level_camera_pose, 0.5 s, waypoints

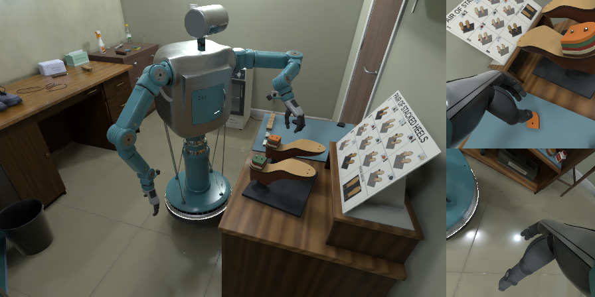R -397 1051 1020, -42 86 30, 57 50 -65, 96, tips 15 -12 123, 21 106 124, 4 106 125. L 337 597 1084, 0 100 -1, -69 1 72, 31, tips 15 -24 125, 24 -70 125, 7 -70 125. Base. Camera 1476, 0 55 83, 100 -1 0
R401763505458586530557550435096t500500500i500500500m500500500 L584649521500600499431501572031t500500500i500500500m500500500 B500500500

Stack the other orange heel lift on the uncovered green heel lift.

L592660527500600499400500507050t500510500i500491500m500491500
